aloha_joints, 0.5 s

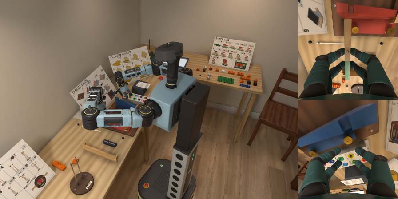R joints 78 19 -91 68 73 -94 58, 542 -148 98, -4 -26 -97, 99 -14 0, 33, tips 18 -25 131, 19 24 131, -19 25 131, -19 -25 131. L joints 97 48 -105 103 90 -78 69, 484 201 162, 4 0 -100, -97 -26 -4, 5, tips 19 9 130, 19 -12 131, -19 -12 130, -19 9 130. Torso joints 713. Base. Camera -407 903 1212, 43 -64 -64, -82 -57 1
[1.689, 0.845, -1.828, 1.793, 1.574, -1.370, 1.202, 0.04, 0.019, 0.009, 0.130, 0.019, -0.012, 0.131, -0.019, -0.012, 0.130, -0.019, 0.009, 0.130, 1.353, 0.340, -1.583, 1.191, 1.267, -1.640, 1.016, 0.30, 0.018, -0.025, 0.131, 0.019, 0.024, 0.131, -0.019, 0.025, 0.131, -0.019, -0.025, 0.131, 0.713, 0.000, 0.000, 0.000]

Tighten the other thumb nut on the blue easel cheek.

[1.689, 0.844, -1.828, 1.793, 1.574, -1.370, 1.202, 0.00, 0.019, -0.017, 0.114, 0.017, 0.029, 0.099, -0.021, 0.028, 0.099, -0.021, -0.030, 0.097, 1.299, 0.310, -1.599, 1.126, 1.234, -1.580, 1.000, 0.30, 0.018, -0.025, 0.131, 0.019, 0.025, 0.131, -0.019, 0.025, 0.131, -0.019, -0.024, 0.131, 0.713, 0.000, 0.000, 0.000]
